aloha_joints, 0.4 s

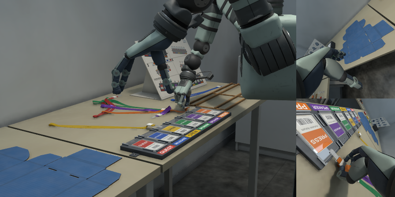R joints 146 45 -29 121 -20 -22 -114, 337 -325 16, 2 -1 -100, 35 94 -1, 8, tips 15 24 91, 15 52 92, 6 38 53, -9 36 47. L joints 155 2 -86 120 -71 -21 -35, 327 456 271, 0 0 -100, -100 0 0, 81, tips 13 10 103, 18 -89 104, 3 -90 105, -11 -90 102. Torso joints 664. Base. Camera 173 1155 427, 20 -95 -24, -98 -20 -2
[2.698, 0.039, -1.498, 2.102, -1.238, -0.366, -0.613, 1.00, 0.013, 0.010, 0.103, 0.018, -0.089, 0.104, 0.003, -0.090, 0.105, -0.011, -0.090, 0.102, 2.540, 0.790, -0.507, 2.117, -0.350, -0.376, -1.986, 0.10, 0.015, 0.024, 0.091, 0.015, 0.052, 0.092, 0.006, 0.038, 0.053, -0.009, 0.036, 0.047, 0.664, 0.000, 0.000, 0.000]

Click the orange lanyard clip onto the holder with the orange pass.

[2.698, 0.039, -1.498, 2.102, -1.238, -0.366, -0.613, 1.00, 0.013, 0.010, 0.103, 0.018, -0.089, 0.104, 0.003, -0.090, 0.105, -0.011, -0.090, 0.102, 2.529, 0.794, -0.501, 2.114, -0.352, -0.370, -1.994, 0.00, 0.015, 0.030, 0.088, 0.016, 0.045, 0.088, 0.006, 0.038, 0.053, -0.009, 0.036, 0.047, 0.664, 0.000, 0.000, 0.000]
